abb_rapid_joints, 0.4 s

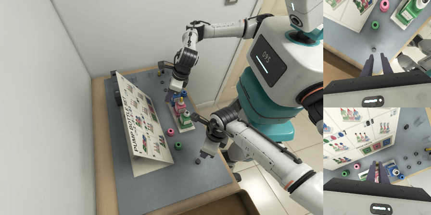R joints 82 12 -77 92 67 -102 90, 501 -22 162, 26 -7 -96, -26 -96 0, 11. L joints 114 58 -121 127 94 -74 35, 360 240 117, 0 0 -100, -50 -86 0, 27. Torso joints 367. Base. Camera 541 467 754, -1 -59 -81, -100 3 -1
T_ROB_R: MoveAbsJ [82.1,12.2,-76.7,91.9,66.7,-102.3,90.0], vmax, fine, tool0;
T_ROB_R: g_MoveTo 10.8;
T_ROB_L: MoveAbsJ [113.9,57.6,-120.7,126.6,94.1,-74.5,34.9], vmax, fine, tool0;
T_ROB_L: g_MoveTo 27.1;
Set_torso [366.6];
Set_base [0.0,0.0,0.0];

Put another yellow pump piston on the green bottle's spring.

T_ROB_R: MoveAbsJ [92.0,4.8,-84.3,97.9,78.2,-99.9,106.5], vmax, fine, tool0;
T_ROB_R: g_MoveTo 7.8;
T_ROB_L: MoveAbsJ [113.9,57.5,-120.7,126.5,94.2,-74.5,34.8], vmax, fine, tool0;
Set_base [0.0,-0.1,0.0];
